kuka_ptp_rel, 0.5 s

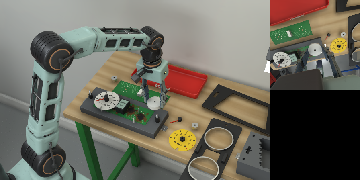R joints 12 15 -5 103 2 63 -24, 463 -121 76, -1 0 -100, 13 -99 -1, 54. Torso joints 256. Base. Camera -358 -755 1163, 53 47 -70, 59 -80 -9

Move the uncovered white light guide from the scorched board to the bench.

PTP_REL {A1 6.36, A2 15.49, A3 -1.16, A4 -16.77, A5 1.96, A6 1.39, A7 -7.68}
GRIP(45.7)
